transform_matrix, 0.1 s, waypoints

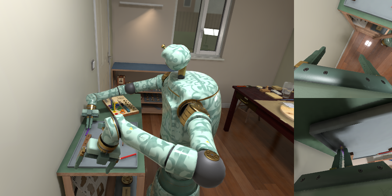R 622 -185 23, 4 70 -71, -100 5 0, 8. L 486 372 220, 42 -9 -90, -90 -16 -41, 105. Base. Camera 367 873 735, -11 -90 -41, -99 10 6
right matrix: -0.034 -0.999 0.038 0.622 -0.708 0.051 0.705 -0.185 -0.706 -0.003 -0.709 0.023; gripper: 0.008
left matrix: 0.108 -0.900 0.423 0.486 -0.983 -0.160 -0.088 0.372 0.147 -0.407 -0.902 0.220; gripper: 0.105
base: 0.000 0.000 0.000

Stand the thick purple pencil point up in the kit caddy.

right matrix: -0.030 -0.999 0.035 0.623 -0.712 0.046 0.701 -0.186 -0.702 -0.004 -0.713 0.030
left matrix: 0.108 -0.895 0.432 0.485 -0.983 -0.161 -0.088 0.371 0.148 -0.415 -0.897 0.220
